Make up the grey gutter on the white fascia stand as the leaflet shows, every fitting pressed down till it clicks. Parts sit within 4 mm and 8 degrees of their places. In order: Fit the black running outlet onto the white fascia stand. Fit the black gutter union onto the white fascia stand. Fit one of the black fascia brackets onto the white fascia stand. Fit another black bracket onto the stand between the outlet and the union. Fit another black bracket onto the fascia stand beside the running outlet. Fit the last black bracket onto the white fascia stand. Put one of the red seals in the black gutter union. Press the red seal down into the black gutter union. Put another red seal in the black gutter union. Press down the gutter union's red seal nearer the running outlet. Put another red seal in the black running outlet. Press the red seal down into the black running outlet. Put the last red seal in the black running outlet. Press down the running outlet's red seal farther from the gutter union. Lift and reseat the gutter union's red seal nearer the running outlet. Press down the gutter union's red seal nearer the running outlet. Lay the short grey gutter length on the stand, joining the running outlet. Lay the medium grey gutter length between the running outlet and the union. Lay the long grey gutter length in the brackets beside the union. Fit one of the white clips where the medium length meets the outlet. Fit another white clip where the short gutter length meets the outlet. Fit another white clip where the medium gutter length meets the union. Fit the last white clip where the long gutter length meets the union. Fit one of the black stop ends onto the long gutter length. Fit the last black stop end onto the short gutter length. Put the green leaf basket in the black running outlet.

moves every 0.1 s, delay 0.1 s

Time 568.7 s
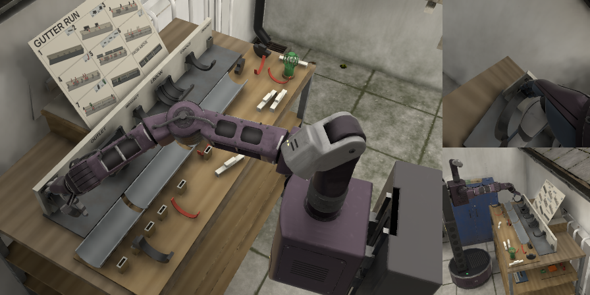C549 R401756424499600501413499549081t513478597i518602597m505596601r489601595l476597579e482692437

R516477492i500499500m500506497
R530487485m500505497
R540493480t500499500m499501499
R545496477500500500500e510481514
R547498475i500501500e509482510
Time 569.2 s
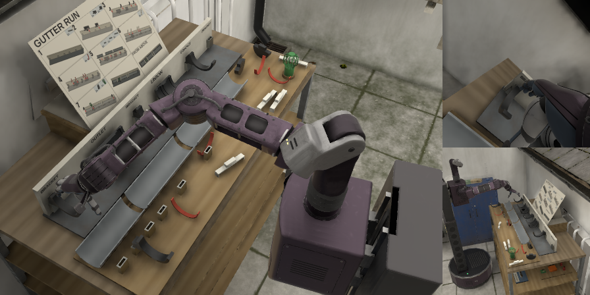C549 R413749417500600500412499548081t512478596i518601597m504602598r489603594l476597578e486684444

R548499474500500500500e507485506
R547500475e505489504
R547500475500500500500e502485496
R548501474e500475485
R548502475e498475478
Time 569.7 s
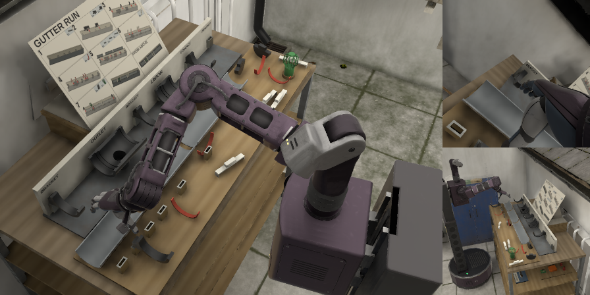C549 R438749404498600501412498548081t513477596i518602597m504602598r489603594l476597578e489675446

R546504476501501500500e496485480
R543506477e494487475
R533508482e494491477
R523508488e494500485
R512505494e497501494
